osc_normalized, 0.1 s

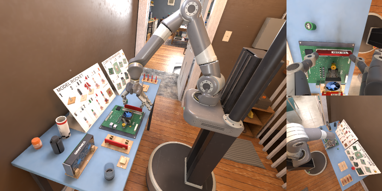R 491 22 80, -2 0 -100, -100 -1 2, 97, tips 0 -62 176, 30 121 160, 0 59 178, -30 124 157. Base. Camera 283 764 672, 16 -82 -55, -96 -26 11

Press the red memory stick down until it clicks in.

[0.001, 0.000, -0.011, 0.000, 0.000, 0.000, -0.08, 0.000, 0.016, 0.001, 0.000, -0.018, 0.016, 0.000, -0.019, 0.002, 0.000, -0.013, 0.010, 0.000, 0.000, 0.000]
